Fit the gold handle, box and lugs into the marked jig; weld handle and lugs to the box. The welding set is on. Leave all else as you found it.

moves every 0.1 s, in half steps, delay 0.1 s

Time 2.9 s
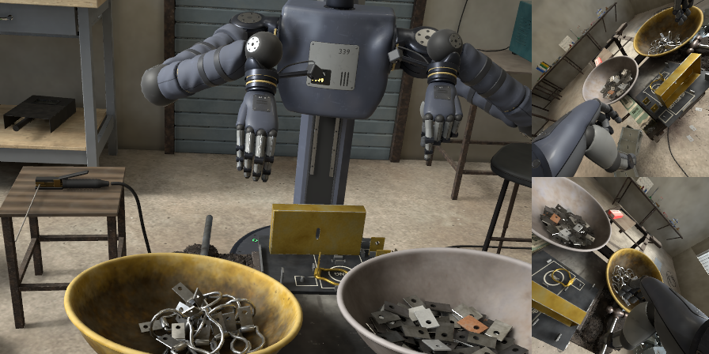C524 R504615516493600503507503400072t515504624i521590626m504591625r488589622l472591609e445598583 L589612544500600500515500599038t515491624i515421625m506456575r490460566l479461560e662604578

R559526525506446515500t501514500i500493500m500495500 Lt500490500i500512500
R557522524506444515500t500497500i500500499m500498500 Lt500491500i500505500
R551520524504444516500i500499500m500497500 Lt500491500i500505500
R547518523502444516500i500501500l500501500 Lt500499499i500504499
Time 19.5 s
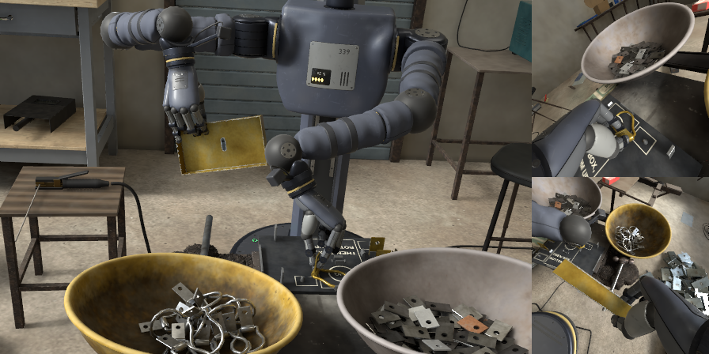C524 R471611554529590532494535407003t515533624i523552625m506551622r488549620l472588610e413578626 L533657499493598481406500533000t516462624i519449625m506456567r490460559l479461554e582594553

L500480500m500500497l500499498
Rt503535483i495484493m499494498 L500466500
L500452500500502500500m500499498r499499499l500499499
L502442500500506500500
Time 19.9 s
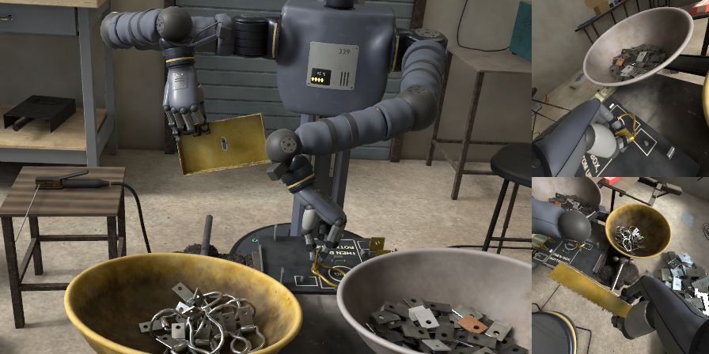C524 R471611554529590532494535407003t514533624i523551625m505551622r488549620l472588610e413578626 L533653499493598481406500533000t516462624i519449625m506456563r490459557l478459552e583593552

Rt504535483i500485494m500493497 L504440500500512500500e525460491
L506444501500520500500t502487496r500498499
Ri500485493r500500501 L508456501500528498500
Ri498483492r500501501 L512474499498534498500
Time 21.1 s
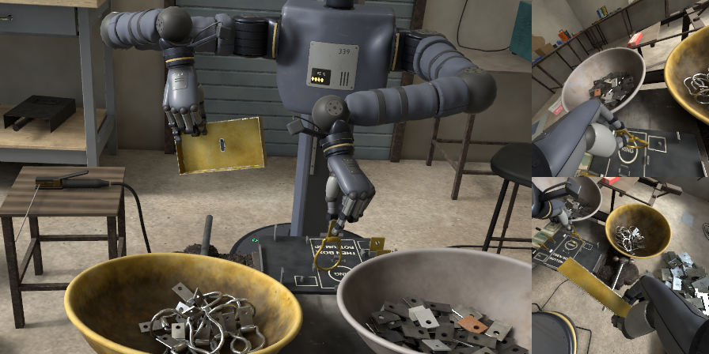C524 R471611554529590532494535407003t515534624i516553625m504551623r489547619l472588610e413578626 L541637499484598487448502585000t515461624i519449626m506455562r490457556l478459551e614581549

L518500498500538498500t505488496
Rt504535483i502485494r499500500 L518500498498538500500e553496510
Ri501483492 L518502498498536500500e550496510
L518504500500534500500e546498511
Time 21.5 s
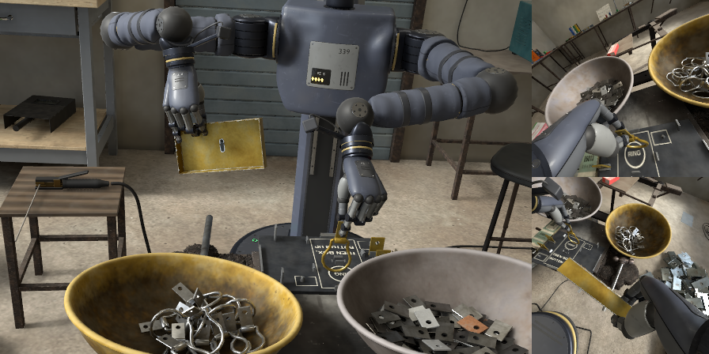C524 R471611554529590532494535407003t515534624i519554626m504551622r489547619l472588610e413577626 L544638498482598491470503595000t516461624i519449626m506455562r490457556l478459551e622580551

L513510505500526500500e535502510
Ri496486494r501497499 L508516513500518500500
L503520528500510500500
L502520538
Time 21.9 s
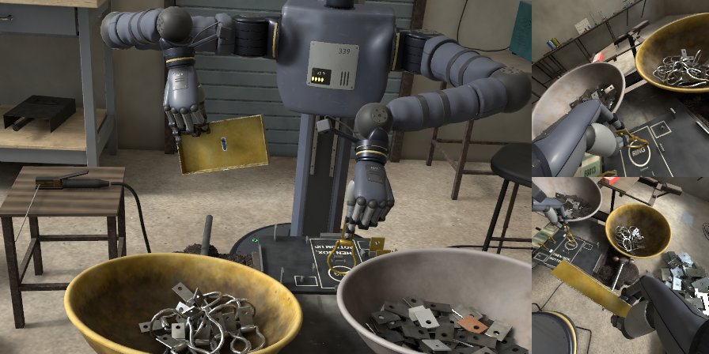C524 R471611554529590532494535407002t516534624i523551624m504551623r488549620l472588610e413578626 L547640500481598495490503599000t516461624i519449626m506455562r490457556l478459551e630580553

Ri500486494 L499524544
L499532542
L498530534t505487495
Ri496485493r500497498 L499530526e498514500
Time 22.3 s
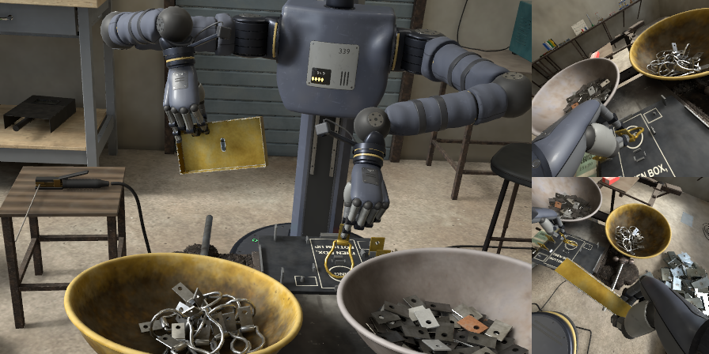C524 R471611554529590532494535407003t516534624i523551625m504551623r488548620l472588610e413578626 L546645508481598495492503600000t517461624i519449626m506455562r490457556l478459551e632584554

L500530518e500508500
L499530510
L501524506
L500516502
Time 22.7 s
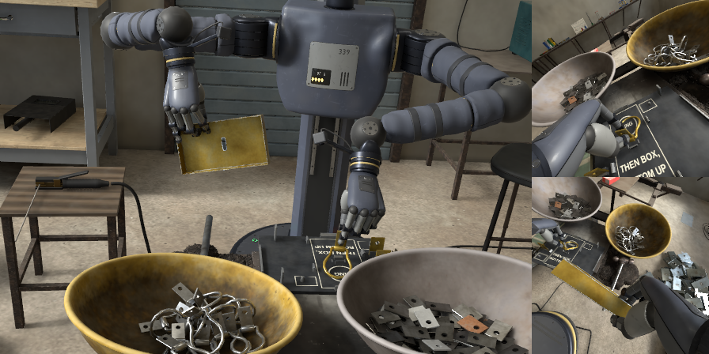C524 R471611554529590532494535407002t516533624i525550624m504551623r488548620l472588610e413578626 L546651512481598495491503600000t517461624i519449626m506455562r490457556l478459551e631586554

Ri494485493r501495498 L500508500
hold
R500498500
hold
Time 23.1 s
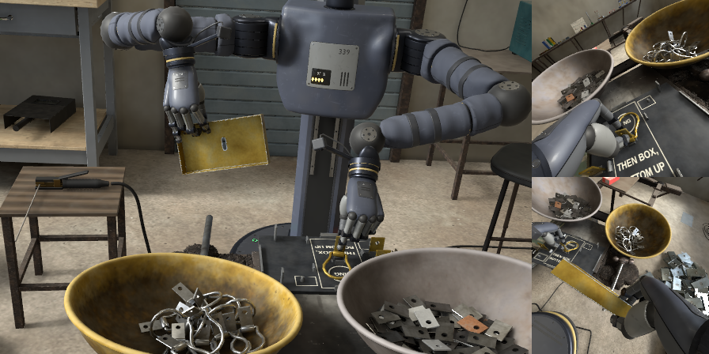C524 R471611554529590532494535407002t516533624i525550624m504551623r488548620l472588610e413578626 L546654512481598495491503600000t517461624i519449626m506455562r490457556l478459551e631588554

Rr501494497
hold
L500498502498496500500
L500498502496490498500
L500498504496484496500
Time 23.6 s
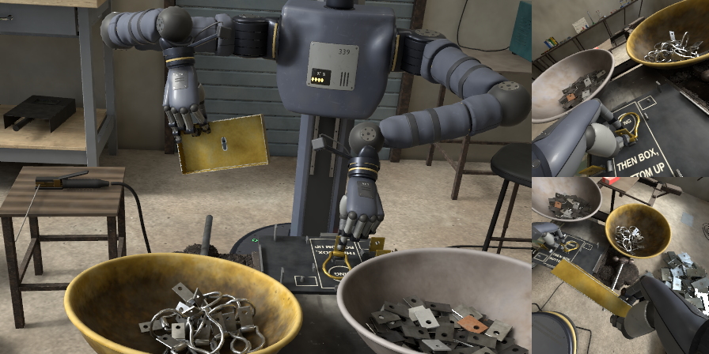C524 R471611554529590532494535407002t516533624i525550624m504551623r488548620l472588610e413578626 L546654513481598494489504599000t517461624i519449626m506455562r490457556l478459551e631588554

Ri494484492m500494497r501493496 L500500504494482497500
L500500502494480497500
L500500502494482497500
Ri497486494m501493497 L500498502496488496500
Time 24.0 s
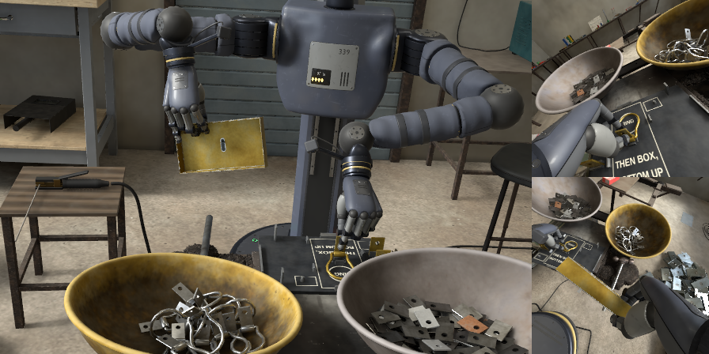C524 R471611554529590532494535407002t517534624i522551624m504551623r488546619l472588610e413578626 L546654513485598487476509597000t517461624i519449626m506455562r490457556l478459551e627590552

L500500502498494498500
Rt502535483i501488496
Ri503489496r499504503
Ri502487495
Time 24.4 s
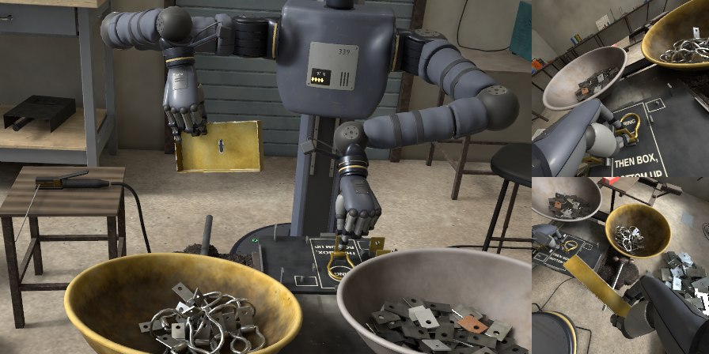C524 R471611554529590532494535407003t516534624i520553625m504550623r489544618l472588610e413578626 L547654513486598485472511595000t517461624i519449626m506455562r490457556l478459551e625590552

Ri499483493m501494497r500502501
Rt502534483i499484493r501497499 L500500500
L500504500502500498500
Ri502487495m500494497r500498499 L500508500502502496500
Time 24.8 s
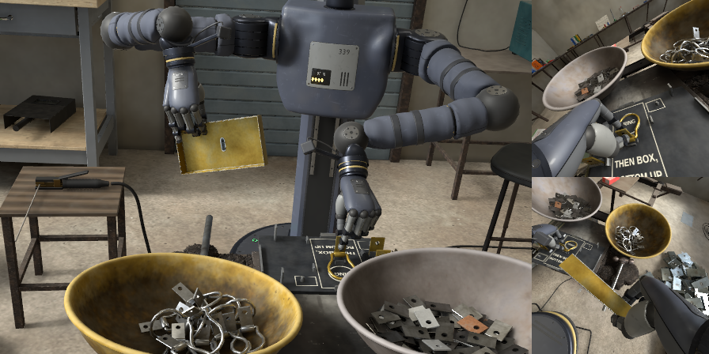C524 R471611554529590532494535407003t516534624i517552625m505551623r489545619l472588610e413578626 L546654513486598485472511595000t517461624i519449626m506455562r490457556l478459551e625590552

L500510502
L500510502
Rt501534484i500485494 L500508500
L500506500
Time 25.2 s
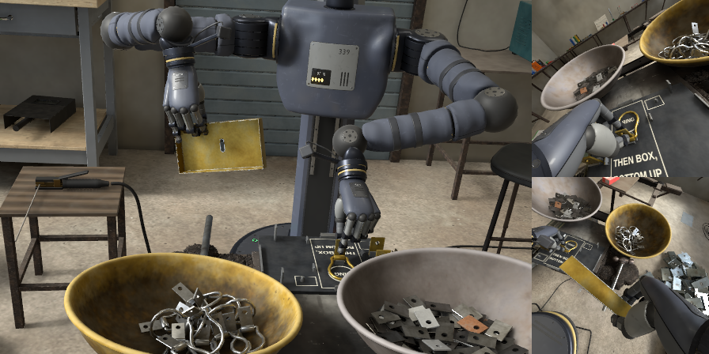C524 R471611554529590532494535407003t516534624i520553625m505551623r488545619l472588610e413578626 L547656513488598486473510596000t517461624i519449626m506455562r490457556l478459551e624591552

hold
Ri502486495r501497498
hold
hold
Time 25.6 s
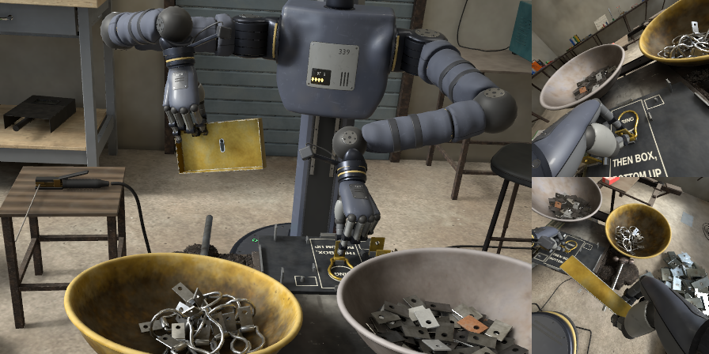C524 R471611554529590532494535407003t516534624i521554626m504551623r489546618l472588610e413578626 L547657513488598486473510596000t517461624i519449626m506455562r490457556l478459551e624592552

Ri498483493m500495498r500497498 Lt503493498i500508497
Lt500501500i500501500
Lt500502500i500499500
Rr501495497 Lt500503500i500498500
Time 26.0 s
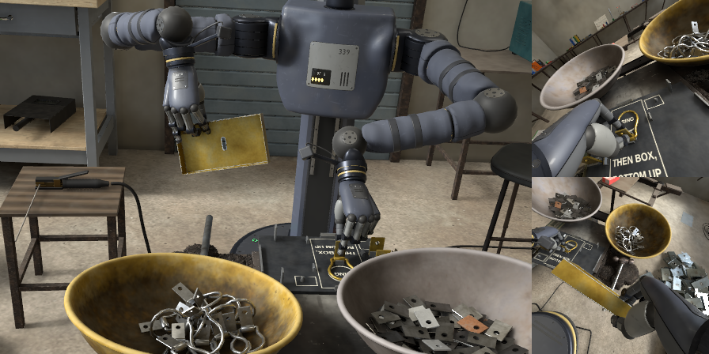C524 R471611554529590532494535407003t515533624i525551625m504551623r488548619l472588610e413578626 L546657513488598486473510596000t517462624i519447626m506455562r490457556l478459551e624592552

Lt500503500i500494501
Ri494485493r501494497 Lt500507500i499487500m500501503r500501502l500501502
Lt500510500i499483499m500501507r500503503l500501504
L500500500t499506500i497489498m500502507r500501505l500501503
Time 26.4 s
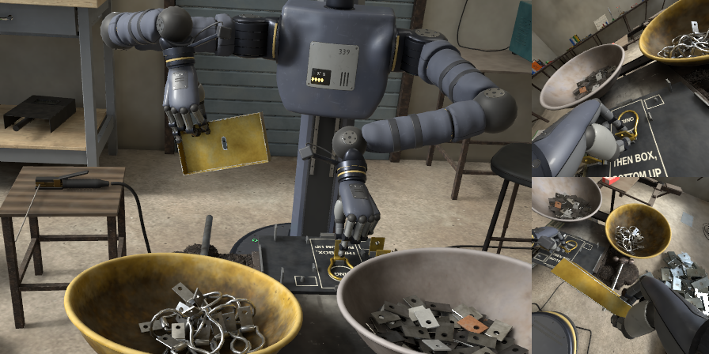C524 R471611554529590532494535407003t515533624i522552625m504551623r488547618l472588610e413578626 L547657513488598486473510596005t516468624i519441627m506456564r490458557l478459552e624592552

Ri499487495 Lt499501500i497496499m500500506r500501503l501501505e496494498
Lm500500505r500500502l501501504
Lm500499503r500500502l501501504
Li499501500m500500502r500500502
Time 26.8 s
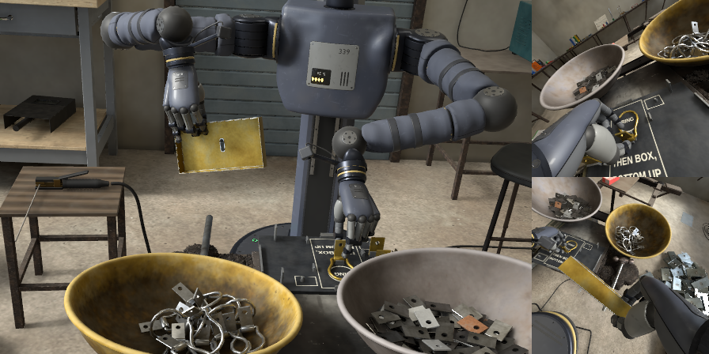C524 R471611554529590532494535407004t515533624i520553626m504551623r488545617l472588610e413578626 L546657513488598486473510596011t516472624i516434625m506457573r490459561l478461558e623591552

Lr500500502
Lm500500501r500500502
Lr500500502
Rt501534484i500486494r501496498 L500498502r500500502
L500492502
L502482502
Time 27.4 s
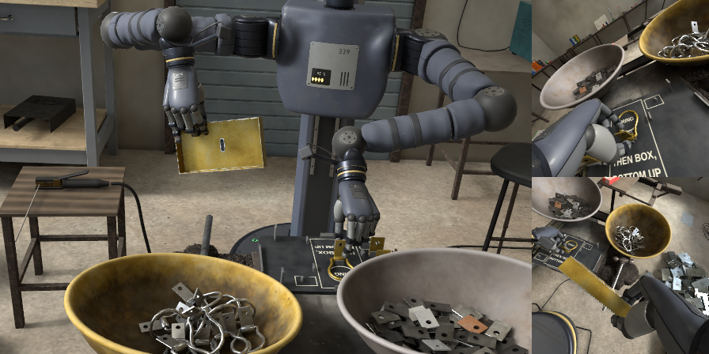C524 R471611554529590532494535407003t515533624i521552625m504551623r488545617l472588610e413578626 L546657513488598486473510596011t516472624i515434625m506457574r490459565l479461560e623591552

L502474502
L502466502
L502458502
Rr501495497 L502452502e506472499
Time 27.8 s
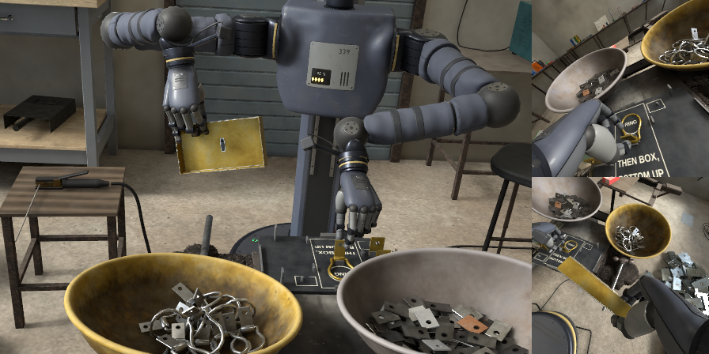C524 R471611554529590532494535407003t515533624i521552625m504551623r489545617l472588610e413578626 L547651513488598486473510596011t516472624i515434625m506457574r490459566l479461560e624588552

L502448504e506466499
L500450502
L500462502
L500478502
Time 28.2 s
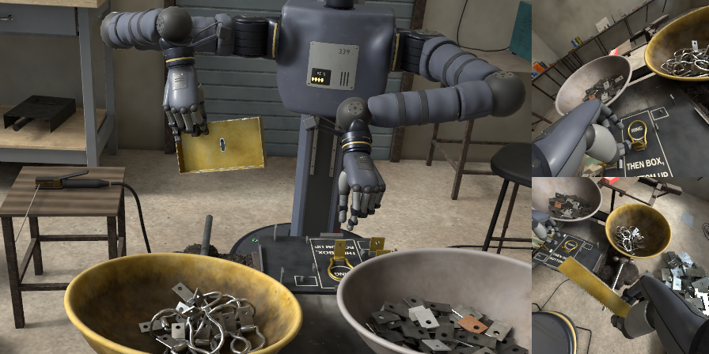C524 R471611554529590532494535407003t515533624i521552625m504551623r489545617l472588610e413578626 L547640514488598486473511596011t516472624i515434625m506457574r490459566l479461560e626582552

L500490500
hold
hold
L505486506
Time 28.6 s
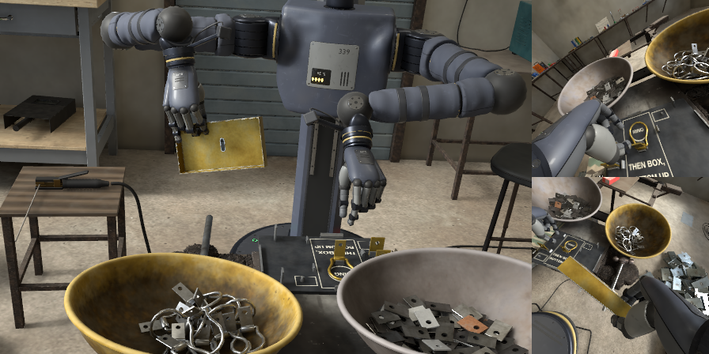C524 R471611554529590532494535407003t515533624i521552625m504551623r489545617l472588610e413578626 L547638514488598486473510596011t516472624i515434625m506457574r490459566l479461560e626581552

L509472509500502500500
R506500497504502496500m501496499r501495497 L514464513498510498500
R511504493509504493500 L512464515496518498500
R517510488517508488500 L509470511496526500500
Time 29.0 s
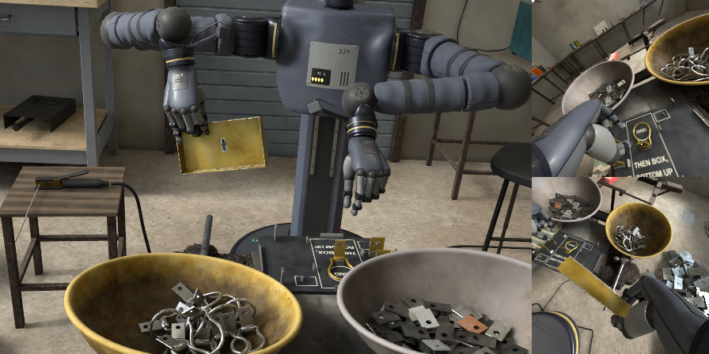C524 R472612553531589534494537407003t515533624i521552625m505551623r489545617l472588610e413578625 L549633516488598485478512597011t516472624i515434625m506457574r490459566l479461560e629579553

R524514483522510481500 L505480507494532501500e544482517
R528516479526512479500e514504462 L505488506494536499500
R530516477528512479500e516502460 L503490506494538499500
R532516478528512477500 L502490504494538501500
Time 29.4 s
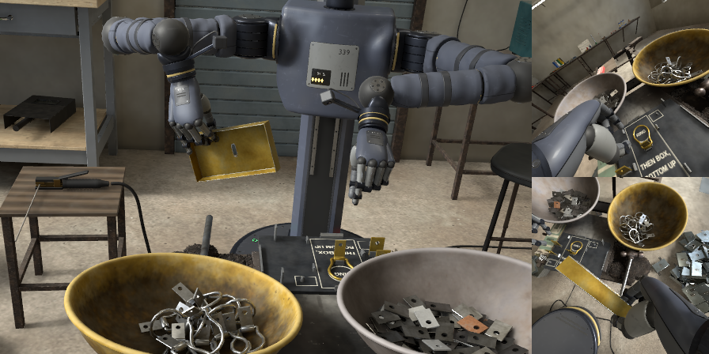C524 R478615549547575547493556417003t515533624i521552625m505551623r489545617l472588610e416579616 L550628518484598485505516599011t515472624i515434625m506457574r490459566l479461560e639575557

R532520480528512477500 L502490504494538501500
R532518478528512477500 L502490504494538501500
R532518480528512477500 L503490506494536501500
R534518480528512479500 L505490506494536499500
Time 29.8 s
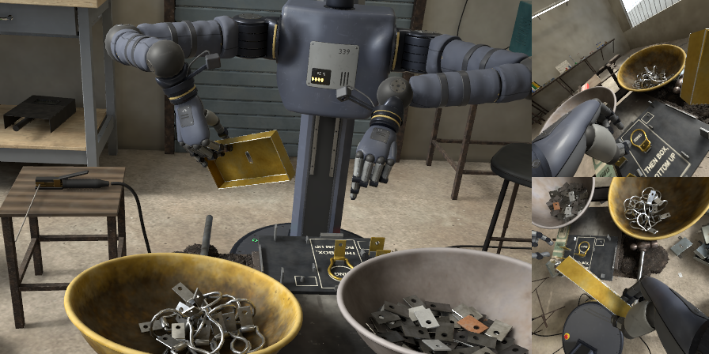C524 R485618546561557555497571430003t515533624i521552625m505551623r489545617l472588610e419581610 L550626518480597485529520593011t515472624i515434625m506457574r490459566l479461560e646575560

R534520480528512479500 L505490506494538499500
R534520480528512477500 L502490504494538501500
R534520482528512477500 L502490504494538501500
R536518482528512477500 L502490504494538499500
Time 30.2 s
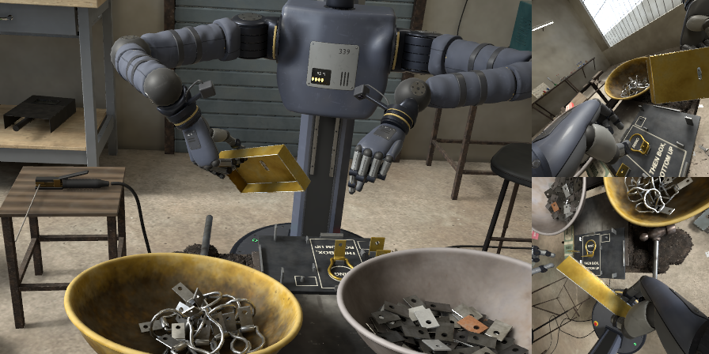C524 R494622541575531559505586449003t515533624i521552625m505551623r489544617l472588610e425588601 L551624519477596487557524579011t515472624i515434625m506457574r490459566l479461560e654574566

R538518482528514479500 L503490506494538499500e512478513
R538520484528514479500t502534484r500495496 L502490504494536501500e512474513
R538520484528512477500 L502490504494536501500e507478509
R538520484528512477500 L502490504494538499500e507484507
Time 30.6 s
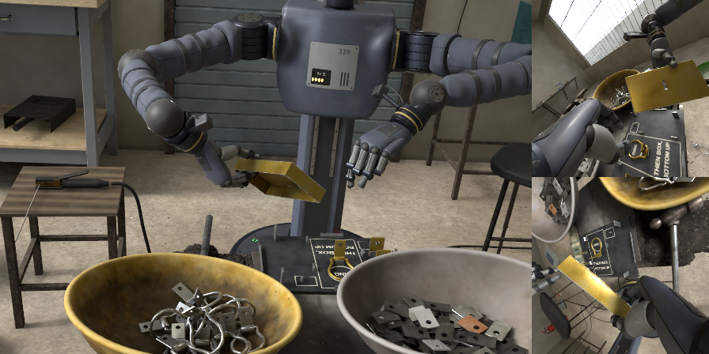C524 R502625537583506555516593467003t516533624i521552625m505551623r488543616l472588610e431595595 L551622521474596489576527559011t515472624i515434625m506457574r490459566l479461560e656569568

R540520483528512477500 L502490504494538499500
R541520485528512477500 L502492504494538499500
R543520485528512477500 L503490506494538501500
R543520485528512479500 L503490506494538501500
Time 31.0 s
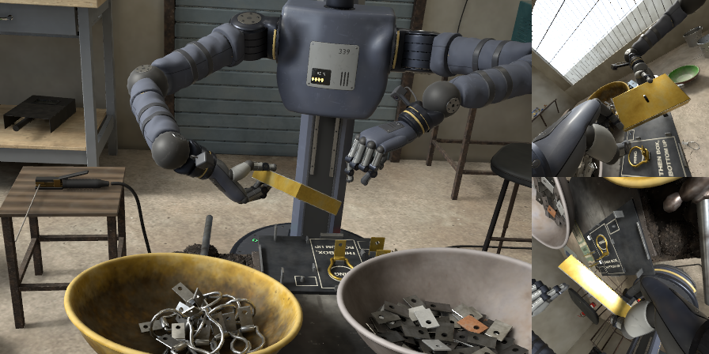C524 R510628534586483548528594482003t516533624i521552625m505551623r488543615l471588610e435601592 L551620521472596492588529538011t515472624i515434625m506457574r490459566l479461560e657569569

R545518485528512479500e535556492 L502492504496534498500
R545518485528512477500e542570499 L500494504496526498500
R545520487528512477500e545570503 L500494504496518500500
R543518487528512479500e543562505
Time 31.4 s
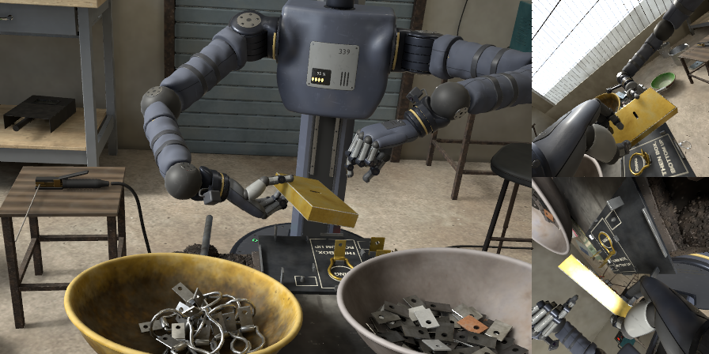C524 R519632530585461534542591499003t516533624i521552625m505551623r488543616l471588610e443613590 L552619522471596495594529517011t515472624i515434625m506457574r490459566l479461560e656576567

R539516488526512481500t500533484r502495497e539554506
R529512491518508484500e531540505
R519506494511506489500r500497497e521526504
R510502499i499487495r498500498e510514503
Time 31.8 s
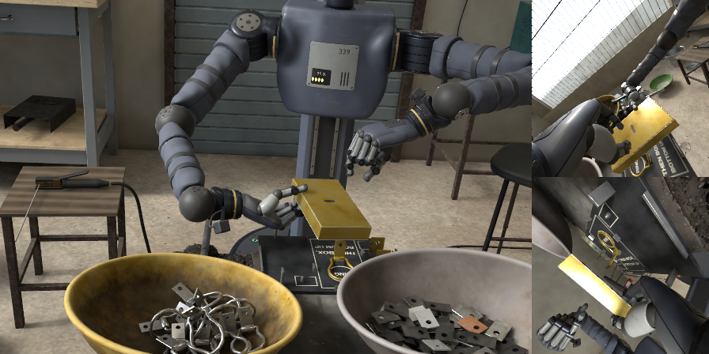C524 R527634527581445520554584510003t516534624i521552625m505552623r491544616l472588610e451624591 L552618522471595495594530515011t515472624i515434625m506457574r490459566l479461560e656577567

R504500502502500498500
Rt501533485m499494498r500497498
hold
R500498500
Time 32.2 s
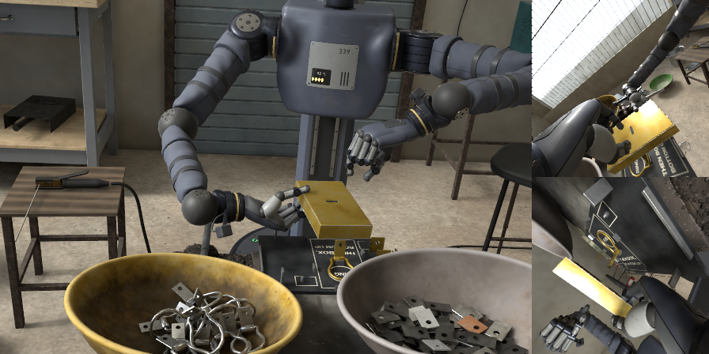C524 R527635526581444519555583512003t515534624i523552625m504552624r488546615l472588610e453626592 L552618522471595495594530515011t515472624i515434625m506457574r490459566l479461560e656576567

Ri497486494m501493497 Lt499508502i499490501m500499505r500501502
Lt498528501i499470498m498487524r499500513l500501505
Lt498547494i503449489m496454540r496476541l499493529
Lt500548486i504454485m495427529r495435544l494460544
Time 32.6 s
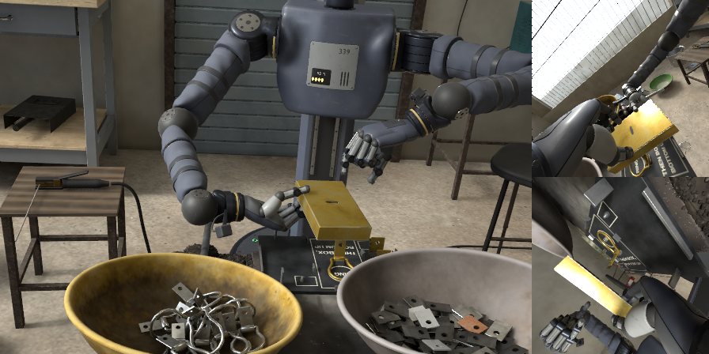C524 R527635526581444519555583512003t515534624i521552625m505553624r488545616l472588610e453626591 L552618522471595495594530515044t514490626i514413625m505450592r490460576l479462564e656576567

Lt499535484i506469485m500436509r497413519l489422523
Lt501519486i504485490m502459493r500436496l491427495
Lm502481493r502472490l496457479
Lr502492495l501486487
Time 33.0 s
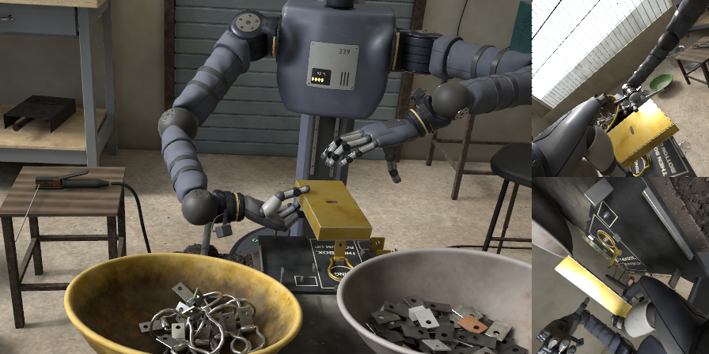C524 R527635526581444519555583512003t515534624i521552625m505553624r488545616l472588610e453626591 L552618522471595495594530515096t514534609i520372608m504375611r486373607l469384593e656576567

L498500500t501497503i500504504m500503504r501504504l503502502
L492506501502500496500t500489509i500512510m500512510r500512510l503509509
L482516500503500490500t500488510i500512510m500512510
L468526500506500483500t500494505i500501500m500500499r500505503l501502502
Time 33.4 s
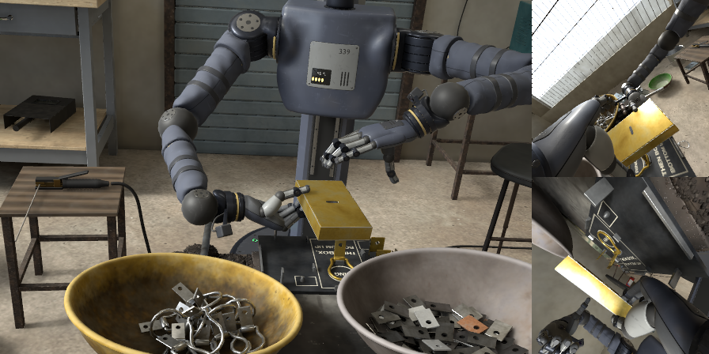C524 R527635526581444519555583512003t515534624i521552625m505553624r488545616l472588610e453626591 L551619522473596496595528515096t515529613i521378614m504378616r487378613l472384593e655576567

L456534499507500477500t500497501i500501499m500500498r500503502l500501501
L454540499505500475500t500502498i500503502m500503502l500501501
L458542501505498477500t500501499i500503503m500504504e436478467
Rt502532485i499487494m500492495 L470540501504498485500t500498501i500503502m500503503e453490477
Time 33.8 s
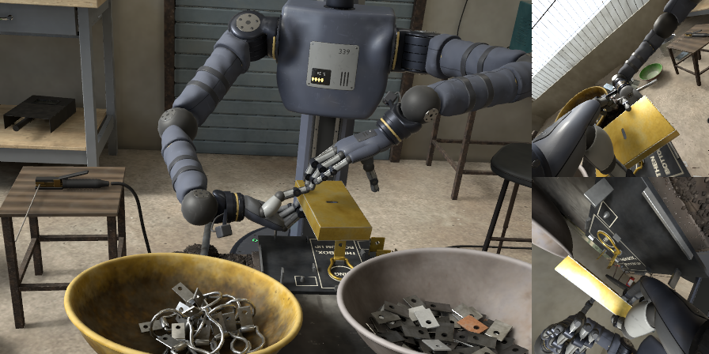C524 R527635526581444519555583512003t515534624i521552625m505553624r488545616l472588610e453626591 L542627522489599501598511516096t515525616i521382616m504381618r487383616l472386595e644573559

L482536500501500492500i500501500m500501500e472502487
L494532501t500493503i500503502m500502501e487508493
L498530502t500499501i500499500m500501500
L498522502t500497501i500501500m500502501
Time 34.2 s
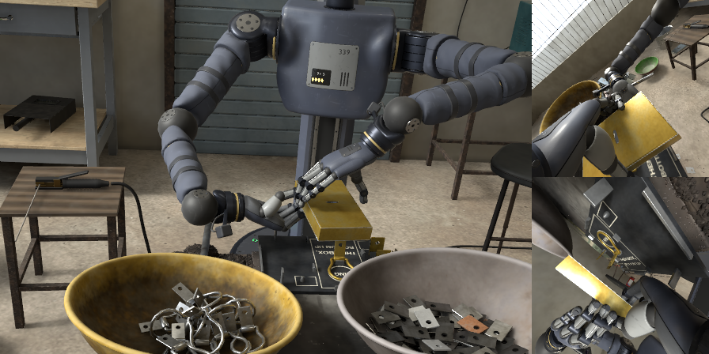C524 R527635526581444519555583512003t515534624i523552625m504552623r488545615l472588610e453626591 L539635522494600502598505517096t515520618i521384618m504384619r487383616l472386595e637572556

L498516500t500502499i501500500m500499500
Lm500499500
Rt502531486i497486494r501496498
Li500500501
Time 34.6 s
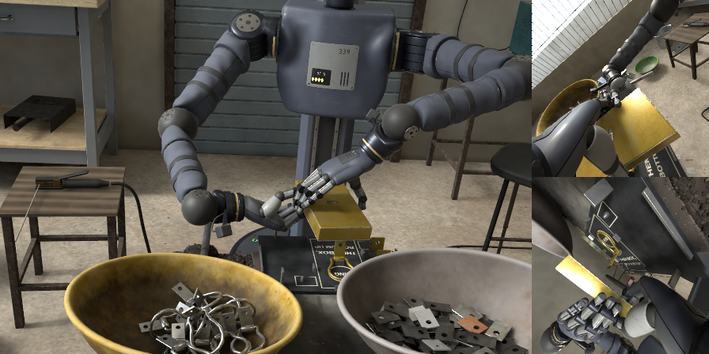C524 R527635526581444519555583512003t515534624i522552625m504552623r488545615l472588610e453626591 L539638522494600502598505517096t515521617i521384618m504384619r487383616l472386595e636574555

hold
Ri500487495 Lt500497502i500504503m500504503r500505503l500504503
Lt500496503i500508504m500505503l500505504
Li500508504m500506503r500505503
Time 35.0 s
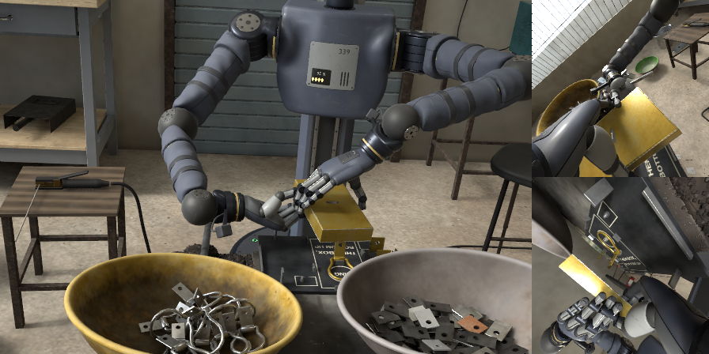C524 R527635526581444519555583512003t515535624i522553625m504552623r489544615l472588610e453626591 L539638522494600502598505517096t515520619i521387621m504387622r487387618l472390598e636574555

Ri498485494m501492497 Li500502501m500506503r500505503l500504503
Lt500495503m500505503r500505503l500507505
Lt500495503m500505502r500505502l500507504
Lt500494503m500505501r500506501
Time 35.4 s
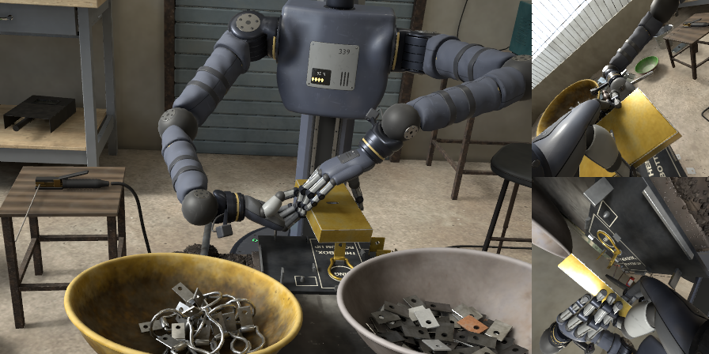C524 R527635526581444519555583512003t516534624i521553625m505552623r489545616l472588610e453626591 L539638522494600502598505517096t515517621i521387621m504393625r487392621l472396602e636574555

Lt501498501m500501500r500505500l500501501
Lt500489504i500507503m500502501r500501500l500495497
Ll500496498
Lr500501500
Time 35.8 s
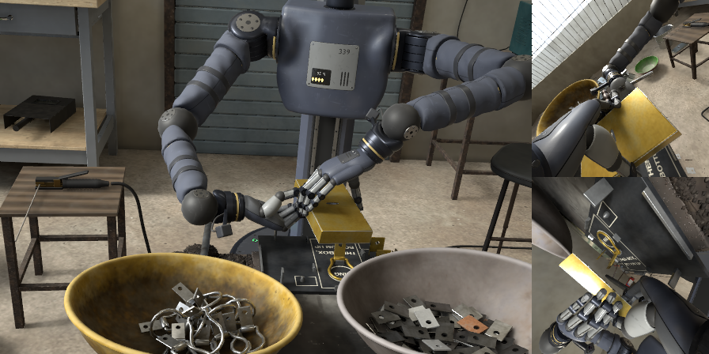C524 R527635526581444519555583512003t516534624i521553625m505552623r489544615l472588610e453626591 L539638522494600502598505517096t515515622i521388621m504394625r487395621l472395602e636574555

Li500507502m500503500
Lr500502501l500501501
hold
Lt499490503r500503501l500501501
hold
Lt499488503m500504500r500502500
hold
Ll500501501
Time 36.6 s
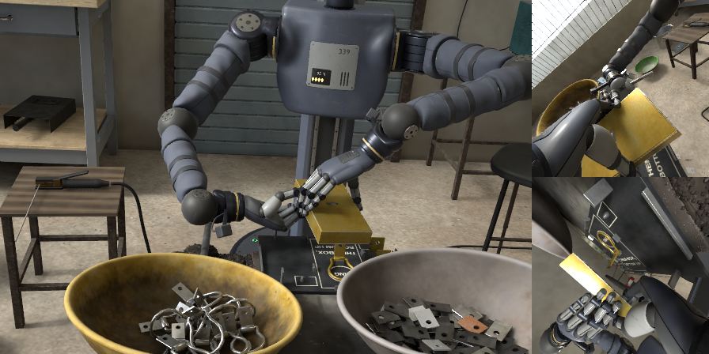C524 R527635526581444519554583512003t516534624i521553625m505552623r489544616l472588610e453626591 L539638522494600502598505517096t514514622i521390621m504394625r487395622l472396602e636574555

Li501506503m500504501r501504501
hold
Lt500488503i500508503m500505501l500498499
Lt500486504i500510504
hold
Lt500483504i500510503m500505501r500503501
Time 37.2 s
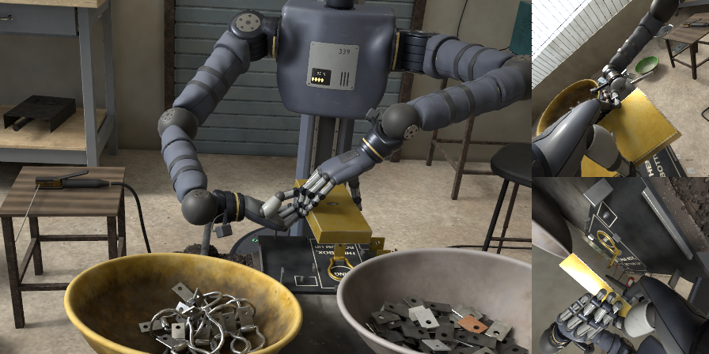C524 R527635526581444519555583512003t516534624i521553625m505552623r489544616l472588610e453626591 L539638522494600502598505517096t515514622i521388622m504395625r488396622l472396602e636574555

hold
L500502502500500500500
Lt500481504i500510503m500506500l500501500
hold
Lt500480505i500511504m500507501r500504501l500499500
Lt500479504m500508501r500505501l500497498
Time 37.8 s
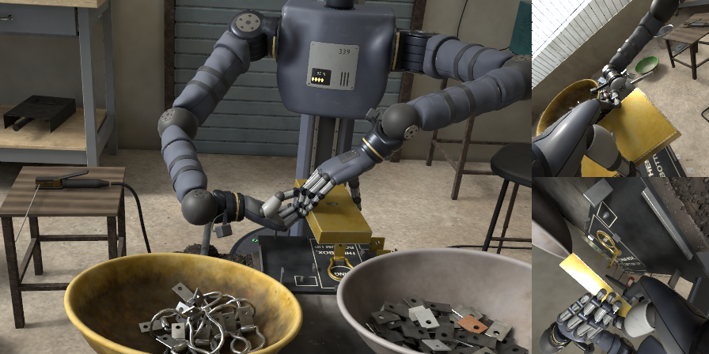C524 R527635526581444519554583512003t516534624i521553625m505552623r489544616l472588610e453626591 L539638522494600502598505517096t515512623i521391622m504394625r487395622l472397602e636574555

Lt500477504i500512504
Lt500476505i500513504
Rt500531486 Lt500475504i500514504m500509501
hold
Lt500472504i500514504r500505501
Lt500472504i500515504m500510501r500506501
Lt499471504
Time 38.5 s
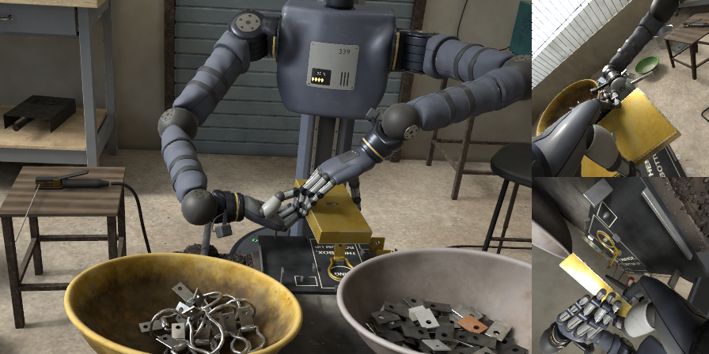C524 R527635526581444519554583512003t516534624i521553625m505552623r489544616l472588610e453626591 L539638522494600502598505517096t514512623i520392622m504395625r487396622l472394600e636574555

Lt499470504i500516504m501511501
Rt499529487i499486494 Lt499468504r501507501
Rt499515495i500493497m500496498r500499499
Rt500499500i500501500m500501500r500501500 Lt500465504i500516505m500512501l500501501
Rt500498500i500502500m500502500r500502500l500502499
R500498500500500500500t500497500i500502500m500503500r500503500l500503499 Lt500463504i500518505m500513501r500508502
Rt500496500i500503500m500504500r500503500
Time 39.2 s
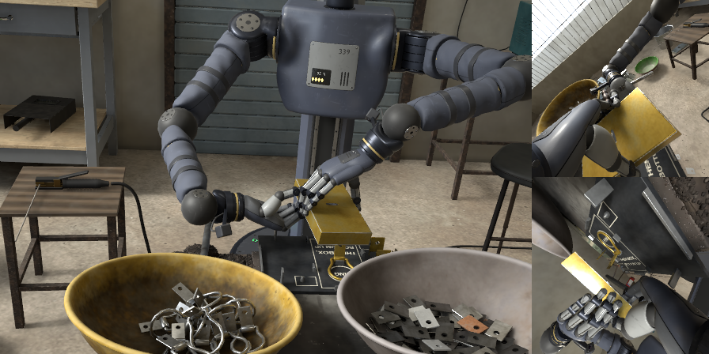C524 R527635526581444519555583512007t516532624i521556626m505554623r489546616l472588610e453626591 L539638522494600502598506517096t514512623i520390622m504395625r487396622l472394601e636574555

Rt500492500i500513500m500510501r499513503l500506498
Rt499484501i500522500m500518502r499525505l500513494
R502500502t499478501i499528498m500521502r499528505 L500498500
Rt500480500i500519499m499516501
